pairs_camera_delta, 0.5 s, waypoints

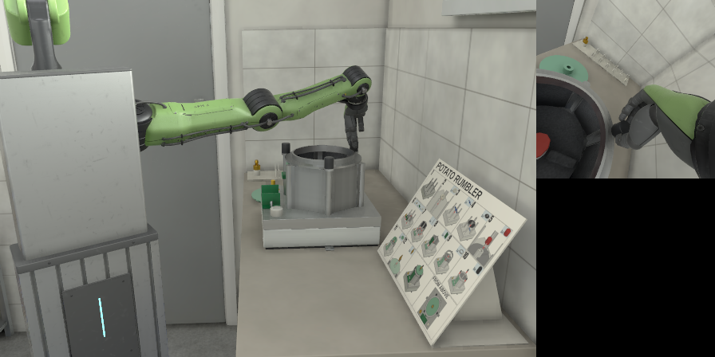R 266 -113 1510, 15 95 27, 6 -28 96, 25, tips 15 25 125, 24 64 126, 6 65 126, -10 40 66. Base. Camera 1360, -2 -95 -30

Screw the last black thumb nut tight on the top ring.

position x=+0 y=+0 z=+1 rotation rx=+0.2 ry=+0.1 rz=-0.1 grip=-16 thumb thumb_x=+1 thumb_y=+12 thumb_z=-3 index index_x=-2 index_y=-13 index_z=-2 middle middle_x=+0 middle_y=-9 middle_z=-3 ring ring_x=+0 ring_y=-1 ring_z=+0 | base forward=+0 left=+0 turn_left=+0.1
